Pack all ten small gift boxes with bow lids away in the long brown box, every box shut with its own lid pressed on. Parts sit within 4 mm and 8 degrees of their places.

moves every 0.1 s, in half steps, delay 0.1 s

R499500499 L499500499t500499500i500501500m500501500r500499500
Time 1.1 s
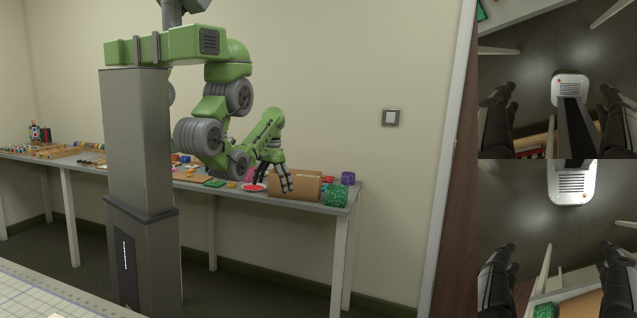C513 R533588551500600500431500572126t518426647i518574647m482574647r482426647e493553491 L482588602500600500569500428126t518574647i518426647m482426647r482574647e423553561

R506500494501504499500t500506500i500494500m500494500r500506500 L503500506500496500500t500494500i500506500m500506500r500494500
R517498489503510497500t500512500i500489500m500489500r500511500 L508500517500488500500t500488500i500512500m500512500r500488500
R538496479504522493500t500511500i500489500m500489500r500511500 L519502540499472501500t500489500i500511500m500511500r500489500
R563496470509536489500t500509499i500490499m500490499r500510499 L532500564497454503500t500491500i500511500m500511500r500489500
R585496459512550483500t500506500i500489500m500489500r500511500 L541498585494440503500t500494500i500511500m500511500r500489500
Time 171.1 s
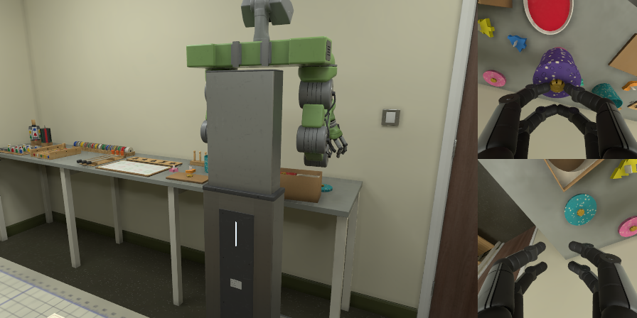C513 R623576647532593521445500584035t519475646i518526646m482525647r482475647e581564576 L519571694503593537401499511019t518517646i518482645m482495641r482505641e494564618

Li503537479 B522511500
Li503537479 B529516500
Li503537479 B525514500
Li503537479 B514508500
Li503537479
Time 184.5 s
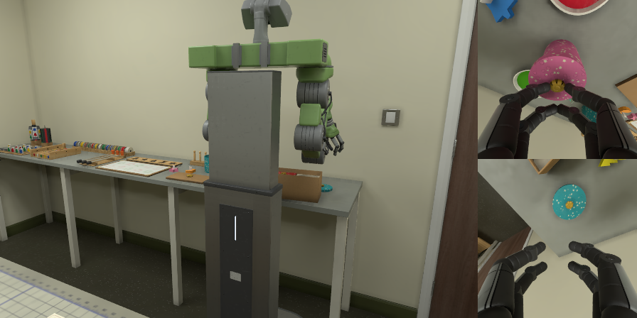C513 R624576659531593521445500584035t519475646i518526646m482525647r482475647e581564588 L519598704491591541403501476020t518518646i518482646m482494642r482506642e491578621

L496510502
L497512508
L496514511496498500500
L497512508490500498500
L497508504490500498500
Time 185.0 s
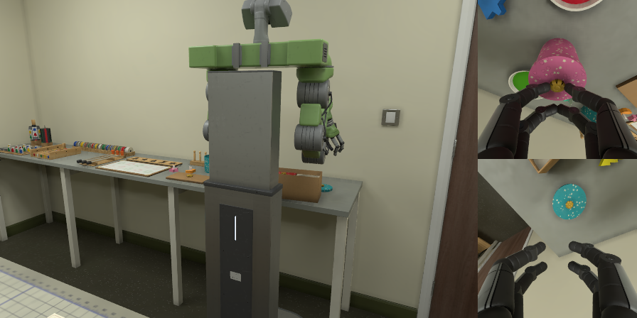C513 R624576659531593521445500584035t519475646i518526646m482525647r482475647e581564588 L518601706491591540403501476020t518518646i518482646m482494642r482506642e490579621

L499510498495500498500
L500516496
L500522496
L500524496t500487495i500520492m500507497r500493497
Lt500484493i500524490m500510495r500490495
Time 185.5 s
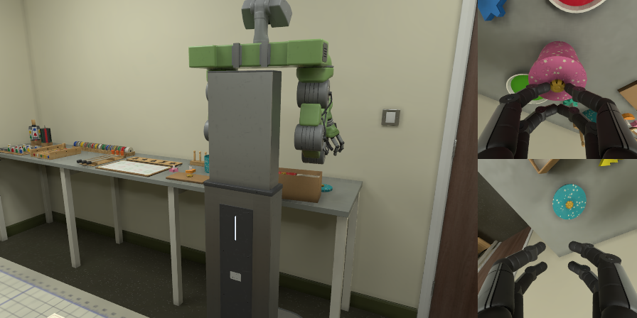C513 R624576658531593521445500584035t519475646i518526646m482525647r482475647e581564588 L518603706492593536403501476020t518518646i518481646m482494642r482506642e491579622

L499524498t501481492i500527488m500514493r500486493
Lt501478491i500531486m500517491r500483491
Lt501476489i500534483m500520489r500481489
L498516496t501474487i500537480m500522486r500478486
L498504496t501473487m500523486r500477486
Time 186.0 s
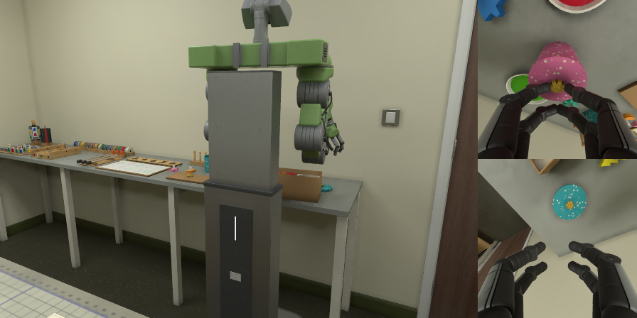C513 R624576658531593521445500584035t519475646i518526646m482525647r482475647e581564588 L518604706492593536403501476019t518517646i518482646m482495642r482505642e491579623

L496480500
L492444506
L481410520
L467396536t499477489i500535482m500520488r500481489
L452398557t499479491i500531485m500516491r500484491
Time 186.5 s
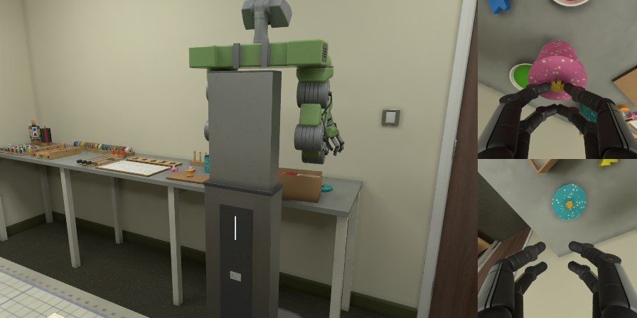C513 R624576659531593521445500584035t519475646i518526646m482525647r482475647e581564588 L515591709492593536403501476019t519517645i518482646m482495642r482505642e492576627

L439412576t500477489i500535482m500520488r500481489
L428434589t500474487i500538479m500523486r500477486e495446580
L422456596e486458580
L419474599e479466579
L419490598
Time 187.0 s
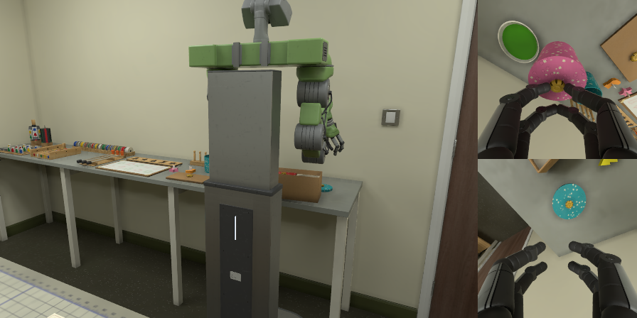C513 R624576659531593521445500584035t519475646i518526646m482525647r482475647e581563588 L498574731492593535403501476019t518517646i518482646m482495642r482505642e492562646

L424496590
L434498579
L451498559
L470498539
L485498519
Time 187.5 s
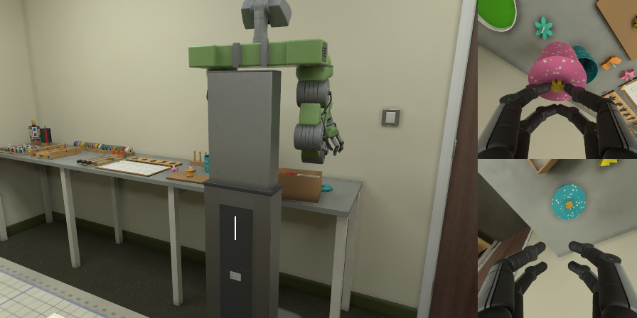C513 R623576659531593521445500584035t519475646i518526646m482525647r482475647e581564587 L481573752492593535403501476019t518517646i518482646m482495642r482505642e485555664

L495498504
hold
hold
hold
hold
hold
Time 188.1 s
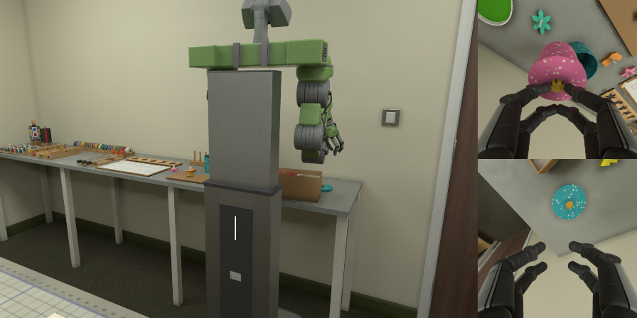C513 R624576659531593521445500584035t519475646i518526646m482525647r482475647e581564587 L479573754492593536403501476019t518517646i518482646m482495642r482505642e484554666

L503498496
hold
L503496496
hold
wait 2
L490498498
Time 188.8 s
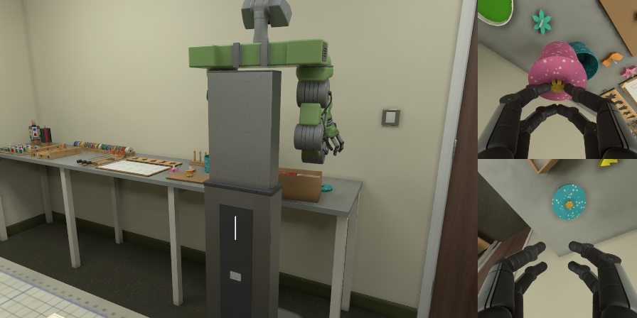C513 R624576659531593521445500584035t519475646i518526646m482525647r482475647e581564587 L480573754492593536403501476019t518517646i518482646m482495642r482505642e484554666

L480500501
L461504508
L444506514
L436508515
L437508513500500500500
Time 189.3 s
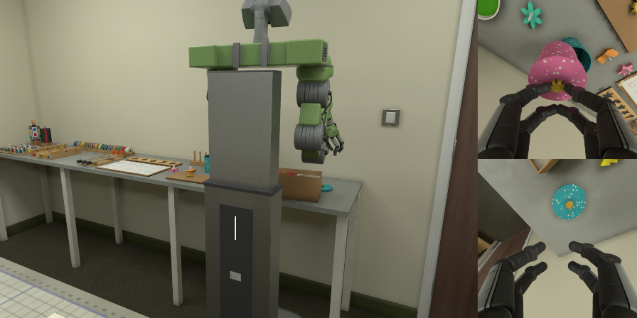C513 R624576659531593521445500584035t519475646i518526646m482525647r482475647e581564587 L471575757492593536403501476019t518517646i518482646m482495642r482505642e481554667

L453504509
L473502504
L488506499
L498514496
L501524497
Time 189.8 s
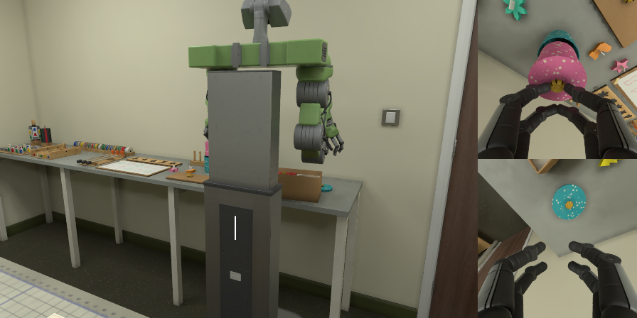C513 R624576659531593521445500584035t519475646i518526646m482525647r482475647e581564587 L462577759492593535403501476019t518517646i518482646m482495642r482505642e476553668

L501530497
L500540496
L500544496
L501548497i501537479
L501548497i501537479
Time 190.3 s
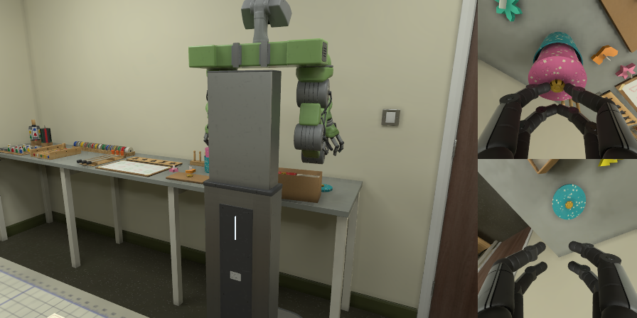C513 R623576659531593521445500584035t519475646i518526646m482525647r482475647e581564587 L462588759492593535403501476019t518517646i518482646m482495642r482505642e476557666

L502548495i501537479
L500544496i501537479
L501538497i501537479
L501532497i501537479
L500522496i501537479
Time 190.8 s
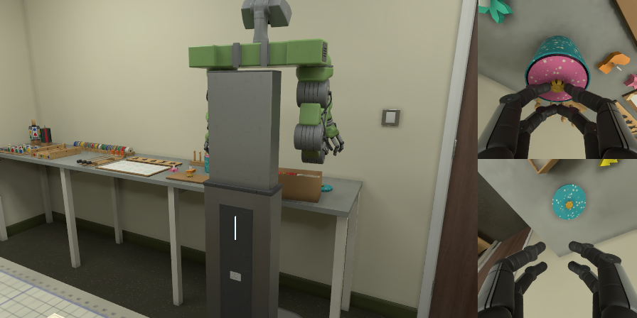C513 R624576659531593521445500584035t519475646i518526646m482525647r482475647e581564587 L462600759492593535403501476019t518517646i518482646m482495642r482505642e477562663

L500514496i501537479
Li501537479
L501500497i501537479
Li501537479
Li501537479
R499502498 Lt500480491i501529486m500517490r500483490
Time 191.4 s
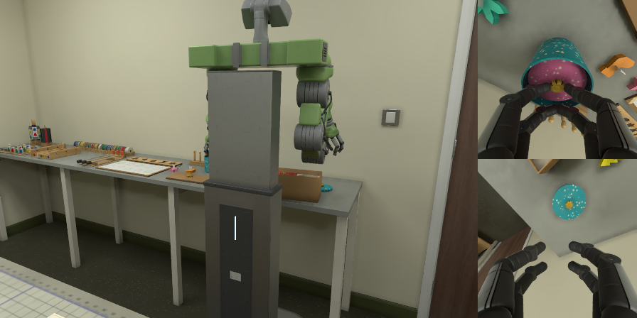C513 R624576659531593521445500584035t519475646i518526646m482525647r482475647e581564587 L462603759492593536403501476019t518517646i518482646m482495642r482505642e477563662

R494510505500504500500 Lt500493497i500511496m500506497r500494497
R486522513500510500500 L501496497t500501500i500499500m500499500r500501500
R477542525500518500500 Lt500501500i500499500
R469564533500522500500 Lt500501500i500499500m500499500r500501500
R473582527500518500500 Lt500502500i500499500m500498500r500502500
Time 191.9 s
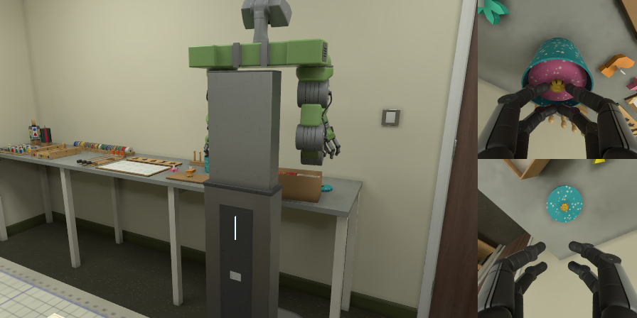C513 R620583663533593517453500588035t519475646i518526646m482525647r482475647e580566589 L462603759492593536403501476024t518519646i518480646m482493642r482507642e477563662

R485592514500510500500 L499496498t500506500i500495500m500492501r500508501
R494588505 L501494497t500513500i500487500m500482503r500518503
R499576498 L500490496i500487500m500480503r500519503
R500552496503500501500 L500482496t500505501i500494501m500485503r500515503
R500532496 L501474497i500499500m500491501
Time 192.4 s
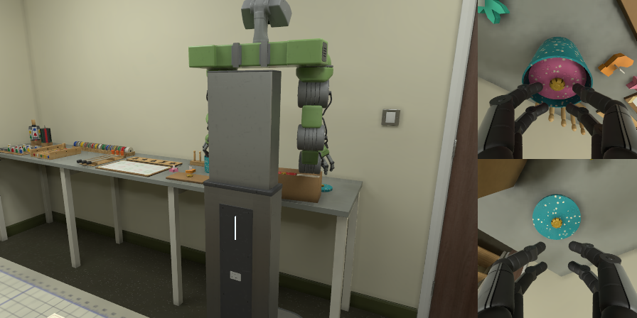C513 R617606666534593515459500591035t519475646i518526646m482525647r482475647e577576587 L462601759492593536403501476049t518532646i518467646m482473646r482527646e477563662

R501514497 L505462496m500496501r500504501
L509456491
L523466480500502500500m500499500r500502500
L542484464500506500500m500499500
L563494447501508502500
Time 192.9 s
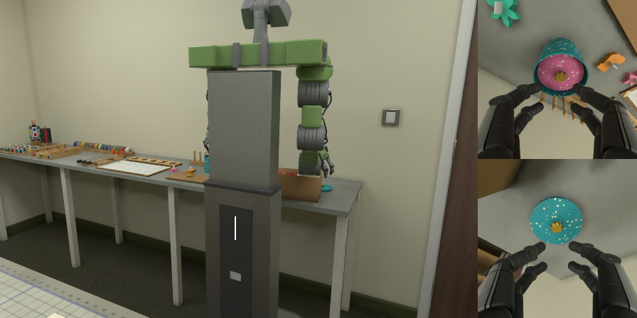C513 R617608666534593515459500591035t519475646i518526646m482525647r482475647e577576586 L466594755493593536403501478047t518531647i518468646m482469646r482531646e479563661

L576496436501508502500
L576498436498508501500
L567500445498506501500
R499500498 L548500461500504500500
L530500474500504500500
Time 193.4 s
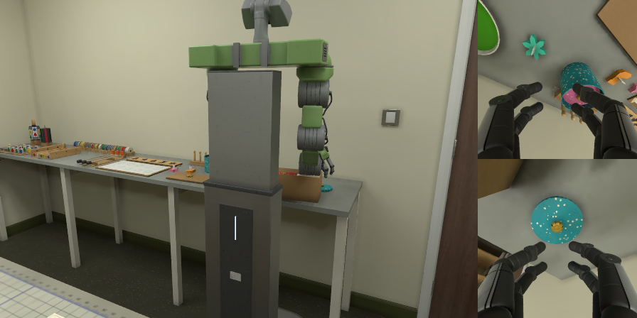C513 R617608666534593515459500591035t519475646i518526646m482525647r482475647e577576586 L483593742494593537401500483047t518531647i518468646m482469646r482532646e484568650

L514498487
hold
hold
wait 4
R504498498
hold
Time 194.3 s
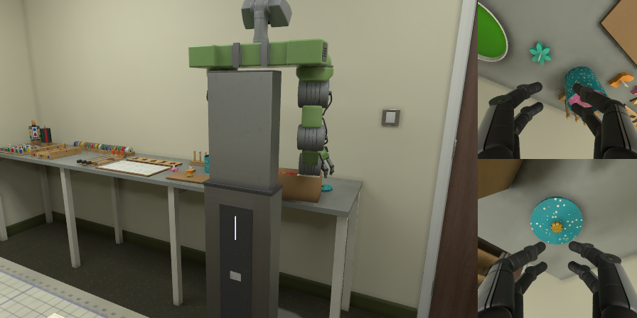C513 R617608666534593515459500591035t519475646i518526646m482525647r482475647e577576586 L485593740494593537401500484047t518531647i518468646m482469646r482532646e486570648

hold
R499500498
hold
R498504496
R498514496
R498530496
R498548496
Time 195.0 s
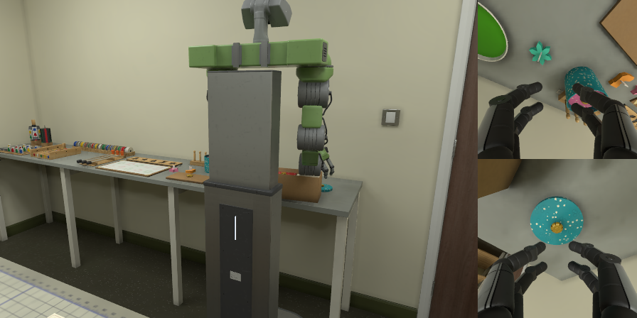C513 R617609666534593515459500591035t519475646i518526646m482525647r482475647e577577586 L485593740494593537401500484047t518531647i518468646m482469646r482532646e486570648

R499550498
R499540498
R501524497
R501514497
R501508497
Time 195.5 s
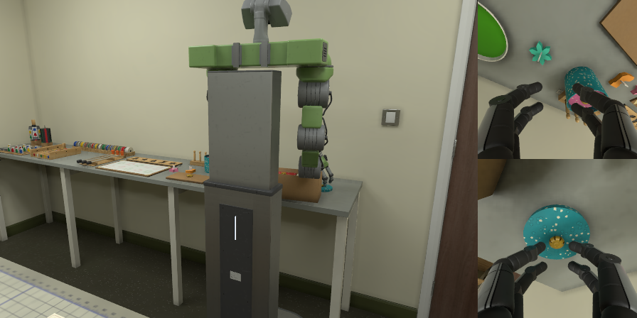C513 R617620666534593515459500591035t519475646i518526646m482525647r482475647e577579584 L485593740494593537401500484047t518531647i518468646m482469646r482532646e486570648

hold
hold
hold
Ri500500501
Rt500505501i500495501m500494500r500506500
R501498497t500510501i500490501m500489500r500511500
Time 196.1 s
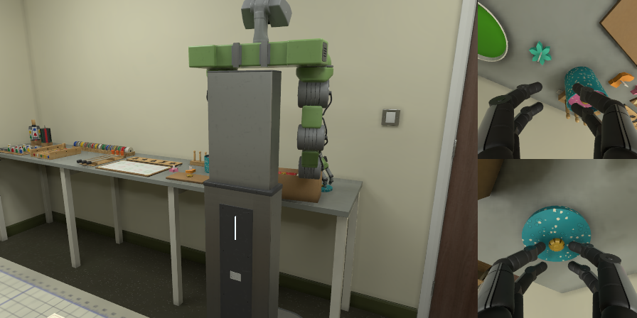C513 R617621666534593515459500591033t519476646i518524647m482524647r482476647e576579583 L485593740494593537401500484047t518531647i518468646m482469646r482532646e486570648

Ri500492500m500492500r500508500
Rt500509496i500485495m500487495r500514495
Rt500517491i500473486m500476487r500524487
Rt500519490i500470484m500475486r500525486
Rt500513494i500480491m500492496r500507496
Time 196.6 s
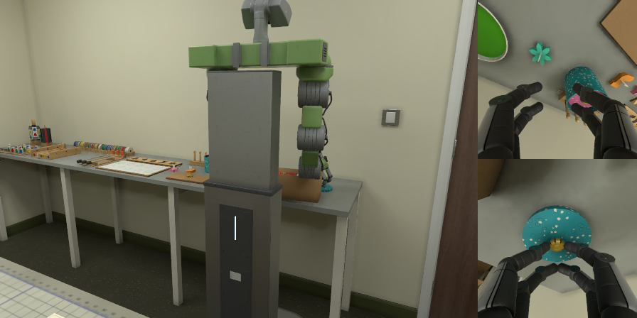C513 R617621666534593515459500591020t519482646i518518646m482506641r482495641e576579583 L485593740494593537401500484047t518531647i518468646m482469646r482532646e486570648

Rt500509496i500487495m500499500r500501500
R499498498
hold
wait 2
R501492497
R499478498
